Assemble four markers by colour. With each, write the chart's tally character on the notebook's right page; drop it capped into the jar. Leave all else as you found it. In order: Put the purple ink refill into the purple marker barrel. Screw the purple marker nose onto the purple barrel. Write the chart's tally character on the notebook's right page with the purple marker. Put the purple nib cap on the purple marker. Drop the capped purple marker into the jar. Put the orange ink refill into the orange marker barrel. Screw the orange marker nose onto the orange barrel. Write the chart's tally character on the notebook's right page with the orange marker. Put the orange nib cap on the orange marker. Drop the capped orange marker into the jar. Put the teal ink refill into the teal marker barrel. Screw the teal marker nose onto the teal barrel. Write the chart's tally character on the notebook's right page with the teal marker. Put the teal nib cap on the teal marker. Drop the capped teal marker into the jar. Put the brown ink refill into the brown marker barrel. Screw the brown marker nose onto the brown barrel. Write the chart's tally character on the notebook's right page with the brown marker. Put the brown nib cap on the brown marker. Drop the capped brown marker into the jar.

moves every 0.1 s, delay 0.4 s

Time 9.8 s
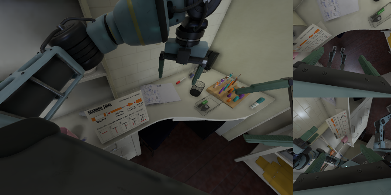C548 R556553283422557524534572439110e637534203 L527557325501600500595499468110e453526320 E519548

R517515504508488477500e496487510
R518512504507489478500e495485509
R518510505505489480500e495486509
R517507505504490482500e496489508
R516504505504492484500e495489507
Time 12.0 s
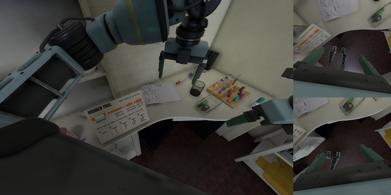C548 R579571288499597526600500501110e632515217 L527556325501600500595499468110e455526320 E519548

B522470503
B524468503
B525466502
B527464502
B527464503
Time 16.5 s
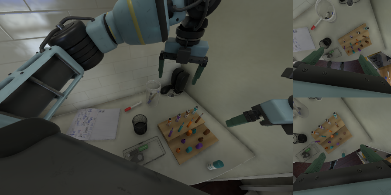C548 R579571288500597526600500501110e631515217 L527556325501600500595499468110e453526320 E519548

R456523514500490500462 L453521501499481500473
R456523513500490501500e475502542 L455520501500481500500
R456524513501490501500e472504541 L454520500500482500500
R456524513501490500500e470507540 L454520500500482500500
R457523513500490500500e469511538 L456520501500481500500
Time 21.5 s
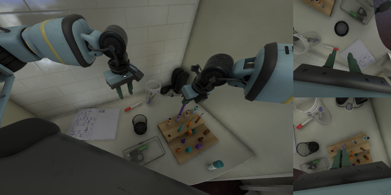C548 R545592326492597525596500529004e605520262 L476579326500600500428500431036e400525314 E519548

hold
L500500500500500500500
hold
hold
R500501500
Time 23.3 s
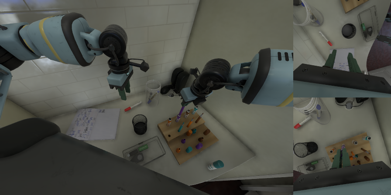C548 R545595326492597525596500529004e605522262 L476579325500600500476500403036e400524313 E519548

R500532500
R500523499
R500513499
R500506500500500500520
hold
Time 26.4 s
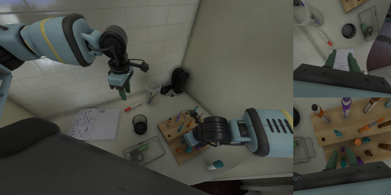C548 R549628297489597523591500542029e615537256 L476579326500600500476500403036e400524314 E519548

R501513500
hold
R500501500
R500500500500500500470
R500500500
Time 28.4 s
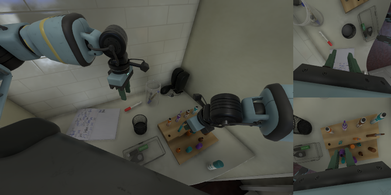C548 R548607305489597523591500542019e614525254 L476579326500600500476500403036e400524314 E519548

R497510520
R499506507
hold
hold
R500501500
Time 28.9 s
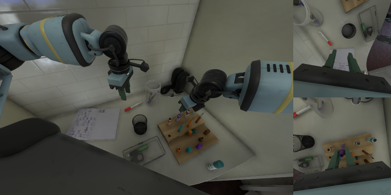C548 R545603325489597523591500542019e605525262 L476579325500600500476500403036e400524313 E519548

hold
hold
hold
R500510500
R499519500
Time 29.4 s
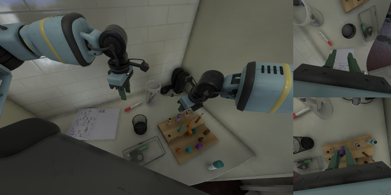C548 R545605326489597523591500542019e604526264 L476579325500600500476500403036e400524313 E519548

R499522500
R500519500
R500514500
R500508500
R500505500
R500504500
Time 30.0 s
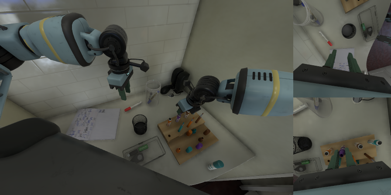C548 R545611326489597523591500542019e604530265 L476579325500600500476500403036e400524313 E519548

R500504500
hold
R501505499
hold
hold
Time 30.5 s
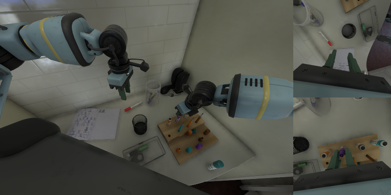C548 R545616326489597524591500542019e603532266 L476579326500600500476500403036e400524314 E519548

R500504500
hold
R500500500
R501497499
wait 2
R500501500
R500504500
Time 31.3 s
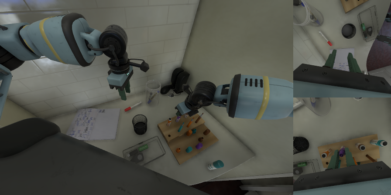C548 R545616326489597523591500542019e604532265 L476579325500600500476500403036e400524313 E519548

R500505500
R500504500
hold
hold
R500502500500508500500
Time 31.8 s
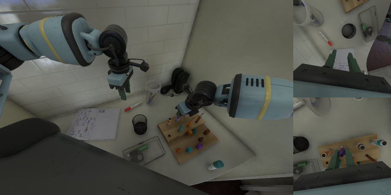C548 R545616325489597523591500542019e604532265 L476579326500600500476500403036e400524313 E519548

R500502500500515500500e493494504
R500502500500518500500
R500500500499517500500
R501490500499511500500
R500477500
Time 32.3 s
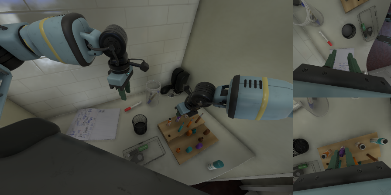C548 R545616326491597524594500534019e603533266 L476579326500600500476500403036e400524314 E519548

R500463499500501501500 L503497498498499497500
R499457498500501503500 L506495496495497494500
R498462496500502508500 L510493495491495491500
R497471494500504512500 L513491495489494488500
R496478493500505515500 L515490494488493487500
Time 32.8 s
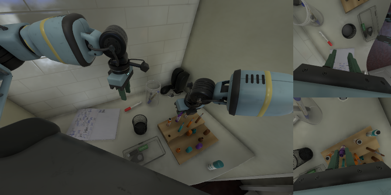C548 R545608325495597525599501515019e602526265 L477578325502600499476499403036e400524313 E519548

R495480492501505518500e522503480 L514489494488493487500e492505496
R495482491501505519500 L514489494488493487500
R496481491501506518500 L514489494488493487500
R496482492500506518500 L514489494489493487500
R496482492500505518500 L514488494489493487500
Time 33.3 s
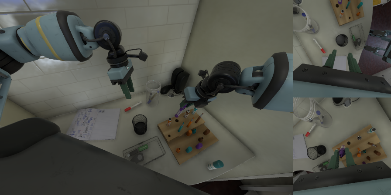C548 R544592323478594527597520509019e610523258 L483574323521596483485486402036e397527313 E519548

R496481492501505518500 L514488494488493487500
R496480492501505519500 L514488495488494486500
R496480492501505519500 L514487495488494486500
R497480492500505518500 L514487495488493487500
R497480492500505518500e511510481 L514487495488493487500
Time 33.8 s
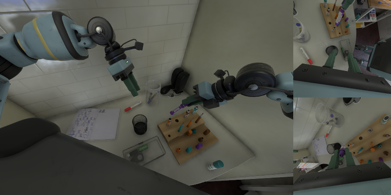C548 R542582318451581532585552500019e621528247 L490567319547582468492468406036e393531311 E519548

R497480492501505519500 L513487495488493487500
R497480492501506519500 L513487496488493486500
R497480492501506518500 L513487496489493487500
R498479492501505518500 L513486497489493487500
R498479492500505519500 L512486497488493487500
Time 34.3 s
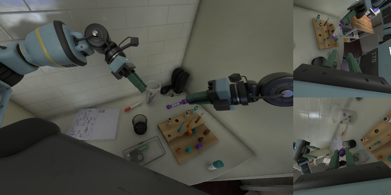C548 R540570313428556540559580493019e630536233 L498560316571556458492447415036e389538310 E519548

R498479492500505519500 L513487497488493486500
R499479492501505518500 L513489496488494486500
R499479492501505518500 L513491496488494487500
R499480492501505518500 L514492497489493487500
R500484494501504515500 L512495497491494489500
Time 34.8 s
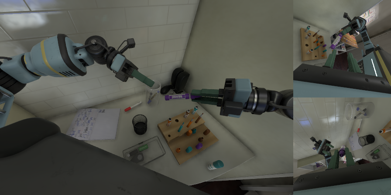C548 R539560309418532548530595490019e634542225 L505553315586531459488434426036e387543308 E519548

R500488496500503510500 L508498498493496492500
R499493498500502505500
R499498499 L501499500
R500500500500500501500
hold
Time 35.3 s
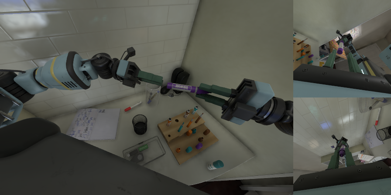C548 R539550305417506555500599490019e635552218 L512549313594503466480424438036e387553308 E519548

hold
hold
L508500496499499499500
L517500492
L522501491500499499500
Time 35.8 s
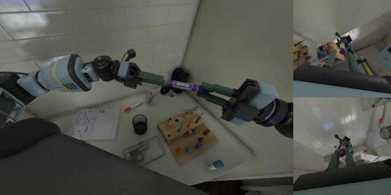C548 R538549305417503556496599490019e635553217 L512549313594500467479423439036e387555307 E519548

L522500493
L519500494
L515500495
L509500496
L504500499
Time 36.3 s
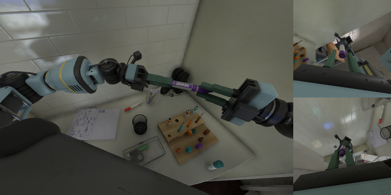C548 R538549305417503556496599490019e635553217 L521549310595499468478423439036e393556311 E519548

hold
L500500500
L500500499500500500464
L500500500
hold
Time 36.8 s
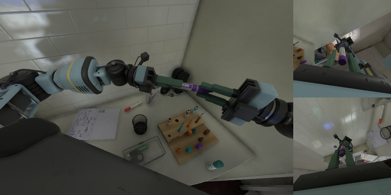C548 R538549305417503556496599490019e635553217 L525549308595499468479423439036e397556313 E519548

hold
R500500499499500500500 L500500500503500499500
R500500499493500503500 L500500500522500493500
R500501499485499505500 L500500500542500486500
R500501500482499506500 L500500500550499483500
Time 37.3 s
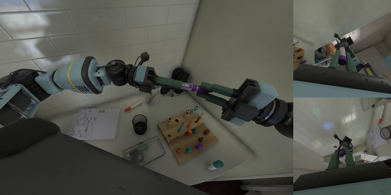C548 R538549305417503556496599490019e635553217 L525549308595499468479423439019e397556313 E519548

R500500500482500506500 L500499500552499482500
R500500500481500506500e500480503 L500499500552500482500
R500501500481500506500 L500500500552500482500
R500501500482500506500 L500500500552499482500
R500501500482500506500 L500499500552500482500
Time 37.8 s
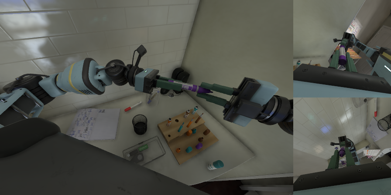C548 R538549305417508555489594469019e636549217 L525549308595499469469478407019e398561313 E519548

R500501500481501506500 L500499500552500482500
R501501500481501506500 L500500500551500482500
R501500500482500506500 L500500499552500482500
R501500500482500506500 L500499500552500482500
R500500500482500506500e497487505 L500499500552500482500
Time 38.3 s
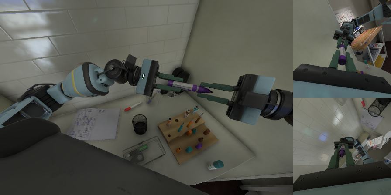C548 R538549304415517550477573436019e635539219 L525549308595500468481580443019e402573310 E519548

R500500500482501506500 L500500500551500482500
R500500500482501505500 L500500500552500481500
R501500500482500506500 L500500500552500481500
R501500500482500507500 L500500500552500482500
R500500500481500506500 L500500500552499482500
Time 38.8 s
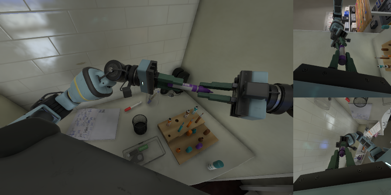C548 R538549304412523543470544415019e634534221 L526549308595500469512592537019e406583308 E519548

R500499500482500506500 L500500500552500482500
R500499500482501506500 L500500500552500482500
R501500500482501507500 L500500500552500482500
R500500499482500507500 L500500500552499482500
R500500499482500506500 L500500500552499483500
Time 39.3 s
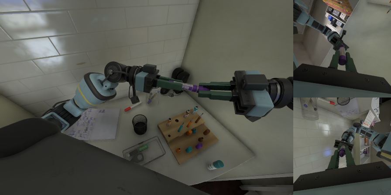C548 R538549304410526535467512406019e633531223 L526549308595499469530522593019e411590305 E519548

R500499499482500506500 L500500500552500482500
R500500499482500507500e498496505 L500500500552500482500
R500500500482500506500 L500500500553499483500
R500499500482499506500 L500500500553499482500
R500500499483500506500 L500500500549500483510
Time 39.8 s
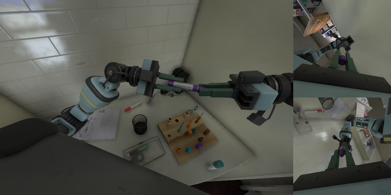C548 R538549304407525527467476409019e632530226 L526549308595499469521428566019e417597301 E519548

R500500499489500504500 L500500500530500490500
L500500500511500496500
hold
hold
hold
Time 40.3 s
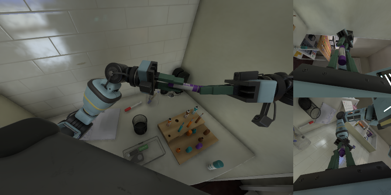C548 R538549304404521519472444422019e631529228 L526549308595499469492402479029e422601298 E519548

R500500500508500497500 L500500499477500508500
R500500501516500495500 L500500499456501515500
R500500500518500494500 L500500500449501517500
R501501500518500494500 L500500501448500518500
R501500501518500494500 L500499500447500518500
R500500500518500494500e502498495 L500500500447501517500
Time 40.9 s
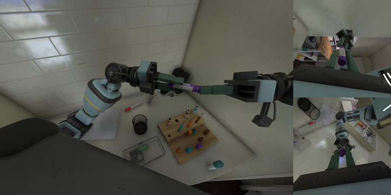C548 R538549304404522519472447420019e631529228 L526549308595499469495401489029e422601299 E519548

R500500500519500493500 L500501500448501517500
R500500500519500493500 L500500500448500518500
R500501500518500494500 L500500499448501518500
R500500500518500494500 L500500500448501517500
R500500501518500494500 L500500501447500518500
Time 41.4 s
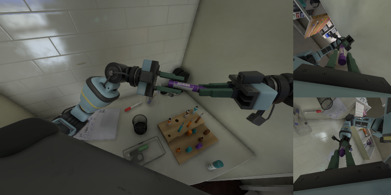C548 R538550304407525527467480407019e632530226 L526549308595499469524439575029e417597301 E519548

R500500501518500494500 L500500500447500518500
R500499500518500494500 L499500499448501518500
R500500500518500494500 L500500499448501518500e488483509
R500500500519500494500 L500500500448500518500
R501500501519500494500 L500500500448500518500
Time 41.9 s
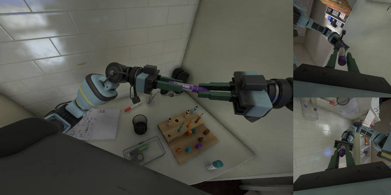C548 R538550305410525536467518407019e634532223 L526550308595499469529538588029e412591304 E519548

R500499500518500494500 L500499500448500517500
R500500500518500494500e501505497 L500500500448501517500
R500500500518500494500 L499500500448501518500
R500499500518500494500 L500500501448501518500
R500499500518500494500 L500499500448500518500
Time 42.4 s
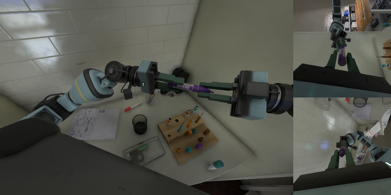C548 R538549304413522545472553420019e635536220 L526549308595500468505599513029e406581308 E519548

R500500500518500494500 L500501500448500518500
R500500501518500494500 L500500499448501517500
R500500500518500494500 L500500500448501517500
R500499500519500494500 L500500500448501518500
R500499500519500494500 L500500500449501518500
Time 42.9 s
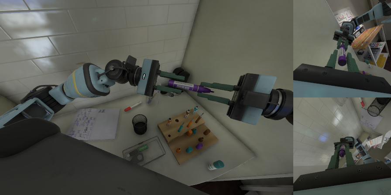C548 R538548304416515551480580443019e635539218 L526548308595499468475561425029e401571311 E519548

R500500500518500494500 L500500500449501518500
R500500500517500495500 L500500500452500517500
R500500500511500497500 L500500500470500510500
L500500500490500503500
hold
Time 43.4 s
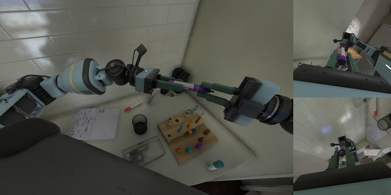C548 R538548304417507555491596474019e636548217 L526548308595499468470463412029e399560313 E519548

L500500500500500500471
hold
hold
hold
R500500500499500500500 L500500500504500499500
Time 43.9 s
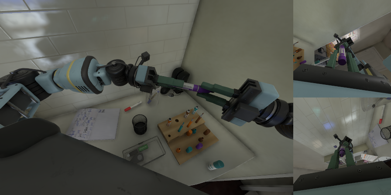C548 R538548304417502556496599490019e635553216 L526548308595499469479423439029e398555314 E519548

R500500500492500502500 L500500500522500493500
R500500500485500505500 L500500500542500486500
R500500500482500506500 L500500500551500483500
R500501500481500506500e500479502 L500500500552500483500
R500501500481500506500 L500500500552499483500e505521495
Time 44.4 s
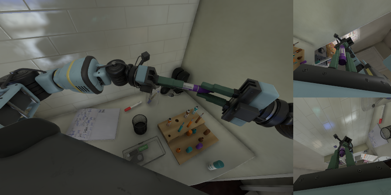C548 R538548304417502556496599490019e635553216 L526548308595499469479425438019e398556314 E519548

R500501500481500505500 L500500500552499482500
R500502500481500505500 L500501500552499482500
R501500500482500506500 L501499500552499482500
R501500500482500506500 L501500500552499483500
R500500500482501506500 L500500500552500483500
